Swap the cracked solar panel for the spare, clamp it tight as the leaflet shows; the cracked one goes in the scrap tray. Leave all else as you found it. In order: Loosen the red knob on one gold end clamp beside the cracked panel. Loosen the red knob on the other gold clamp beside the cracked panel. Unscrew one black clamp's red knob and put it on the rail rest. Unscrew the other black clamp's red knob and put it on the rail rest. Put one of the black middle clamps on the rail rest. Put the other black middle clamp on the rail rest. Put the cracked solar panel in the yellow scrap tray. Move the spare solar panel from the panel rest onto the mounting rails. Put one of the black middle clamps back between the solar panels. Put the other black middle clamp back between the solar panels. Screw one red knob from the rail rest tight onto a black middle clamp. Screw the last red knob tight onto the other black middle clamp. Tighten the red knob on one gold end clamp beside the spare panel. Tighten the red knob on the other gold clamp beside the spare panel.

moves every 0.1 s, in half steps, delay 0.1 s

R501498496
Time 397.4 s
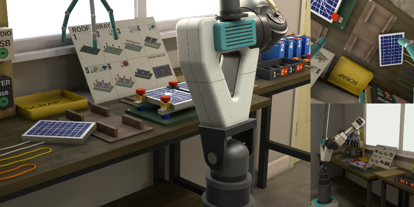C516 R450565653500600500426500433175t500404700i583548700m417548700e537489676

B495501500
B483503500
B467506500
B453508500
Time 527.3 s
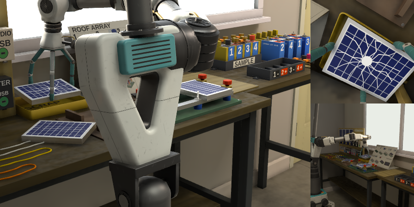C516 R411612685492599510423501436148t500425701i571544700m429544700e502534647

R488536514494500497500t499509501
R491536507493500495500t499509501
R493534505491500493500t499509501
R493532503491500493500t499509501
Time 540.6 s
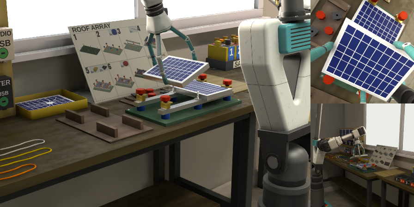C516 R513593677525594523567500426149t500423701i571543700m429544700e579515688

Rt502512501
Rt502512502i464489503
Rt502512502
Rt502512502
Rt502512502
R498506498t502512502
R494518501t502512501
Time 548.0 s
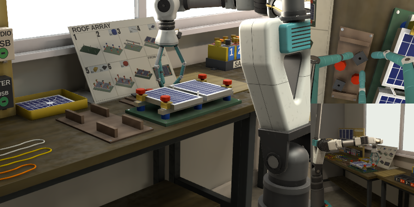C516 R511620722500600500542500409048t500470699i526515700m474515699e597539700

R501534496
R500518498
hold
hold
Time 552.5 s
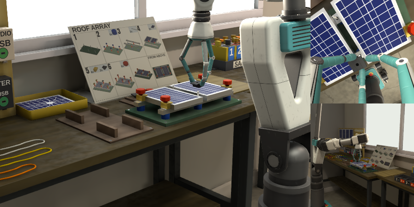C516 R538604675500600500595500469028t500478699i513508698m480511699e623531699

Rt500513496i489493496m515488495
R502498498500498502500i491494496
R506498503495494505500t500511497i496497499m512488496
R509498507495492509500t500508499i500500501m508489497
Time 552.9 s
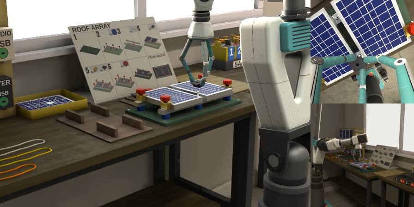C516 R538604675500600500595500469022t500479699i508505696m482512699e623531699

R507500505t500505499i505503502m504492498
R504508503t500503500i505503502m503493499
R500522498m504494499
R499534496m504495499
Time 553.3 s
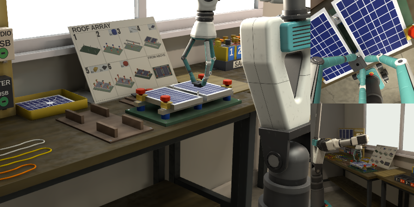C516 R539605676496600497596503472026t500478699i512507698m481512699e627533699

R501534496t500503499i502501500m503496499
R501528496m503497499
R500522498t500502499i502501500m502497499
R498516498
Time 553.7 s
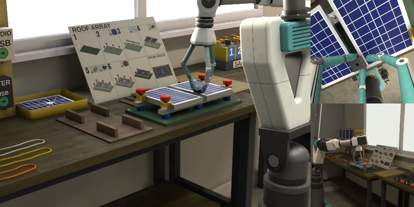C516 R539610676496600497596503472029t500478699i515509698m480512700e627535700

Rt500505499i498499500m505495498
Rt500507498i495497498m508493497
Rt500510497i492495497m511491496
Rt500508498i495497498m509491497
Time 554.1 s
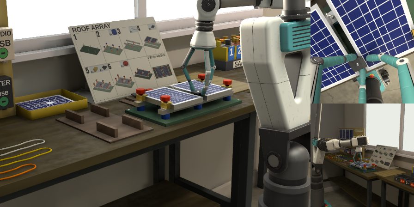C516 R538612676496600497596503472026t500479699i512507697m481512699e627536700

Rt500506499i499499500m507491497
Rt500504499i501501501m505493498
Rt500502499m502497499
R500498498t500500499i500500499m500501500
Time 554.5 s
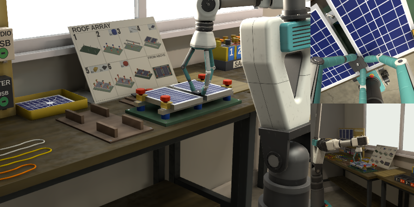C516 R538612676496600497596503472024t500479699i510506697m482513699e627536700

Rt500499500i500500499m499501500
Rt500499500i501501499m498501500
Rt500498500i503501500m498500500
Rt500496500i505503501m496501500
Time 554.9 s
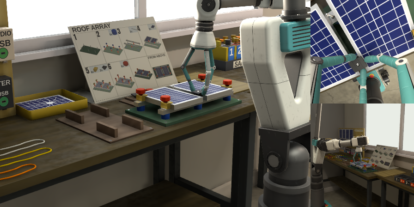C516 R538612677496600497596503472027t500477699i511507696m480514699e627536700

Rt500495500i510506502m496501500
Rt500496501i510506503
Ri508505502m498500500
Ri505502501m499499500
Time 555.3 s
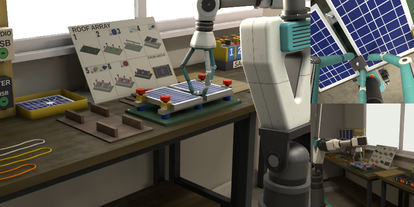C516 R538612677496600497596503472040t500472699i520512698m476515699e627536700

Ri504502501
Ri504502501
hold
Ri504502501
R501498496498500500500
Ri504502502
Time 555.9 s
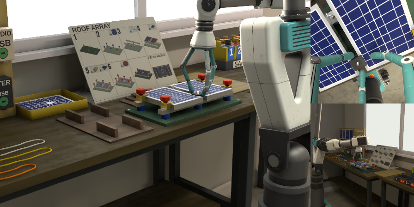C516 R538612676496600497596503472044t500471700i524514699m475514699e627536700

hold
R500500498
R500496498
R500482498
R500468498i503503501
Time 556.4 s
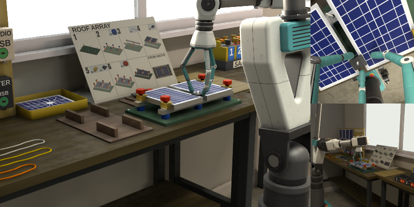C516 R539612676496600496596503472044t500471700i525514700m475514699e627536700

R500452498i500501500
R496446499t500498500i499500499m499501500
R485446508502504500500i499499499
R464452521502506500500e470478499
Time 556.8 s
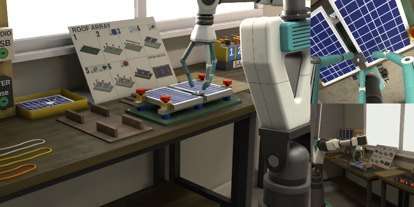C516 R538605677496600496596503472047t500471700i527516700m475515699e627533699

R437462539502512498500m499500500e445478502
R413470555500514498500e421480502
R392480568501516496500e403486501
R383488575502516498500e393490498
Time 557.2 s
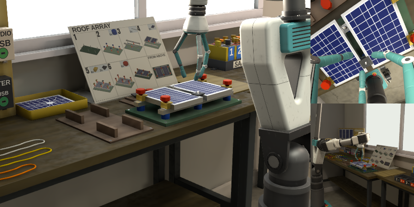C516 R531600682497600497595502467048t500470700i526515700m474515699e620530700

R381494579502516498500e390494493
R378498581504516499500
R378500581504516499500
R379504579504516499500
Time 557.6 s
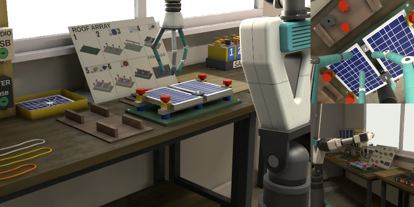C516 R512598695498600497591500459048t500470700i526515700m474515699e602529699

R381510577504516499500
R392518570504514499500
R412528557504514499500
R437536541504510501500
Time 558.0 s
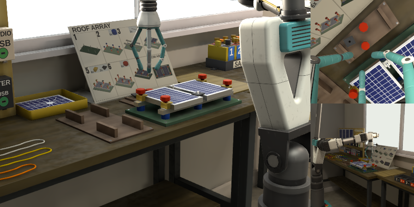C516 R492600708500600498587499451048t500470700i526515700m474515699e581531694

R464546523
R484552510504504503500
R496554501
R500548498
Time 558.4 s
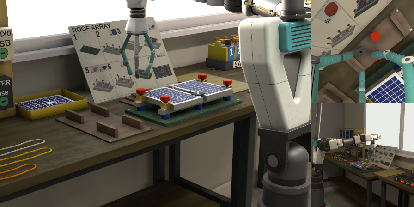C516 R484608714500600500585500447048t500470700i526515700m474515699e571536691

R501532496
hold
hold
hold
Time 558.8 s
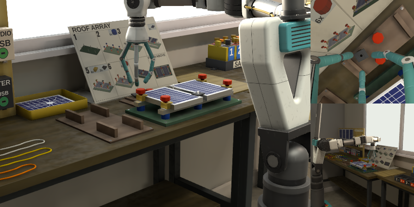C516 R484614714500600500585500447048t500470700i526515700m474515699e571538692

hold
R502502500500498500500
R506512501
R506532501
R504550499
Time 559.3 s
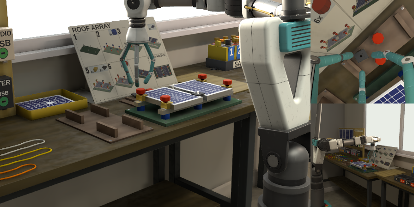C516 R484614714500600500585500447048t500470700i526515700m474515699e572539692

R502556498
R500550498
R500532498
hold
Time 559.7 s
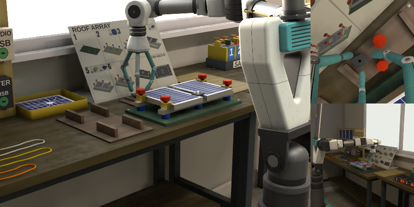C516 R485623715500600500585500448048t500470700i526515700m474515699e572543692

hold
hold
Rt500503500i497498500m502499500
Rt500505500i495497500m504498500
Rt500505500m504498500
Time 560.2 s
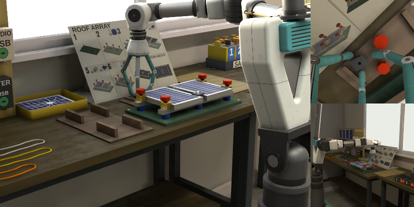C516 R485625715500600500585500448047t500470700i526515700m474515699e572544692

Rt500505500i495497500m504498500
Rt500504500m504498500
Rt500504499i495497499m505497499
Rt500512496i485491495m515491495
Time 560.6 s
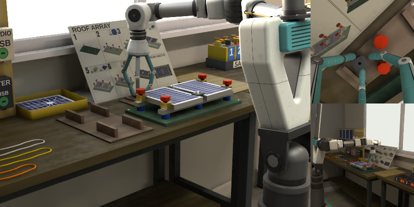C516 R485625715500600500585500448034t500477700i519511700m479512699e572544692

Rt500521493i475486490m525485490
Rt500519494i480489492m523484491
Rt500513496i488494495m516487494
Rt500507498i495497498m508490496
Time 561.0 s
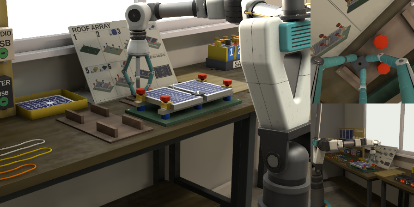C516 R485625715500600500585500448025t500480698i513507698m482513699e572544692

Rt500505499i497499499m506491498
Rt500505499i498499499m505491498
Rt500507499i497498499m508491497
Ri497498499
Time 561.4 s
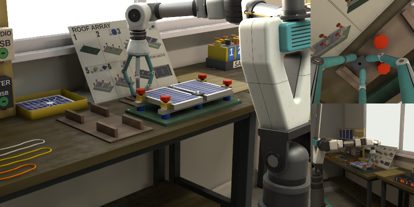C516 R485625715500600500585500448027t500479699i513508698m480512699e572544692

R501490496t500507498m508492497
R501476496t500506498i498499499m507492497
R500456498t500505499i500499500m505493498
R500436498i501500500
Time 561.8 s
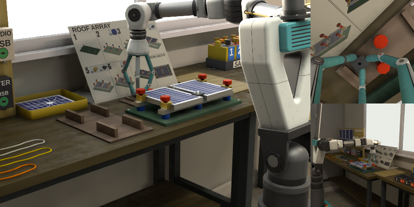C516 R485624715500600500585500448027t500479699i513508698m480512699e572544692

R500426498t500506498i498499499m507492497
R499422496
R507428491500498498500i498499500
R518436487500494498500t500508498i496498499m509491497
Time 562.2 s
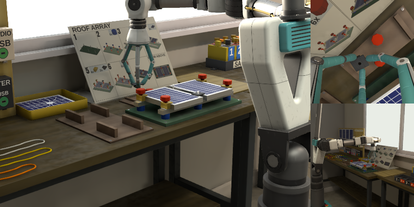C516 R485614715499600500585500447027t500478699i514508697m480511699e572539692

R544446474500488498500t500511497i492495498m513488495e547466513
R573456461500484500500t500512497i491495497m513487495
R599464446500480500500t500511497i493496498
R619474437500478500500t500509498i497498499m510489496
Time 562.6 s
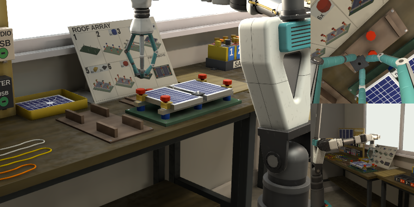C516 R492604711500600501588500453026t500479699i512507698m480511699e583531695

R621486436498478500500i496497499
R615496439498478500500m511489495
R593506449498480498500t500510497i495496498m512489495
R562512463498484498500t500509498i497497499m511490496
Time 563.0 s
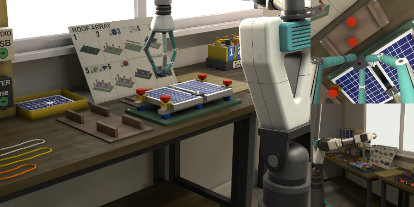C516 R509602702499600501593501463026t500478699i513507698m480511699e599530699

R536512477t500507498i500499499m508491497
Rt500506499i502501500m506493498
Rt500505499
Rt500508498i498499500m508492497
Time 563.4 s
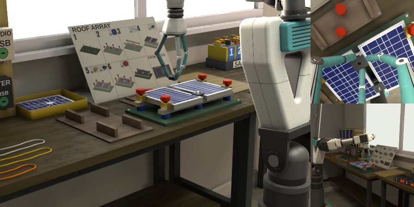C516 R517604698500600500595500469027t500478699i514508698m480511699e607531700

Rt500510497i493497498m510491496
Rm511491496
Ri496498499m510490497
Rt500507498i499499499m508491497
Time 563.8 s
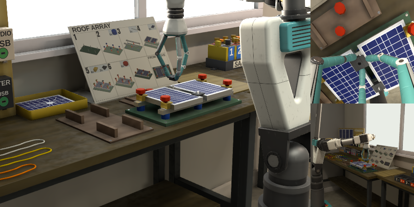C516 R518604698500600500595500469026t500479699i513508698m481511699e606532700

R498498498
R498500498
R498504498t500508498i497498499m509490496
R499518496t500509498i496497499m511489496
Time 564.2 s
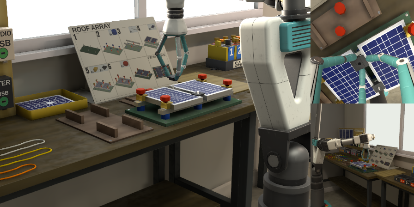C516 R517604698500600500595500469027t500479699i514508697m480511699e606532700

R501530496i495496499
R501534496
R500528498i497497499m510490496
R500520498t499507498i498499499m508491497
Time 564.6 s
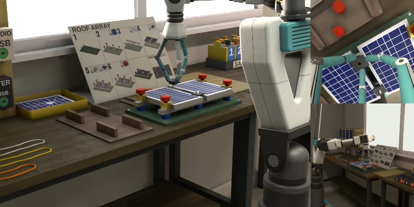C516 R517609698500600500595500469026t500478699i513507698m481511699e606534700

R501516496t500506498i500499499m507492497e504502501
Rt500505499m506493498e502502500
Rt500507498m507492497
Rt500510498i495497499m510490496
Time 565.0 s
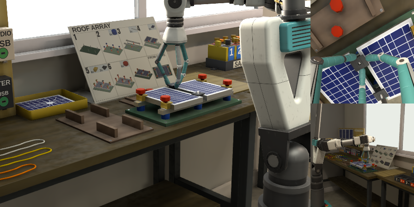C516 R517612698500600500595500469027t500478699i514507697m481511699e606534700

Rt500511497i493497498m511489495
Ri493496498
Rt500509498i495497499m510489496
Rt500504499i498499499m505495498
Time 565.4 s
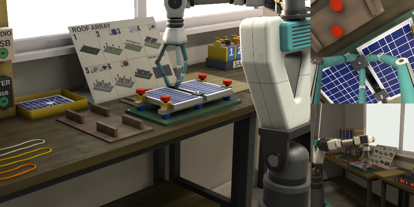C516 R517612698500600500595500469026t500479699i513507697m481511699e606534700

Rt500501500i501500500m500500501
Rt500499500i501501500m499501500
Rt500498500i502501500m499501500
Rt500498500i502501500m498500500
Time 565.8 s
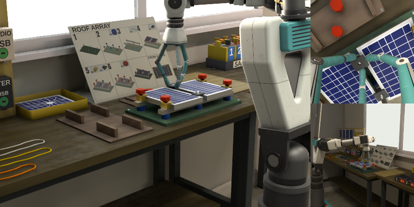C516 R517612698500600500595500469029t500477699i514507698m480512700e606534700

Rt500497500i503501500m498501500
Rt500496500i507504501m496502500
Ri508505501
Rt500498500i507505501m498501500
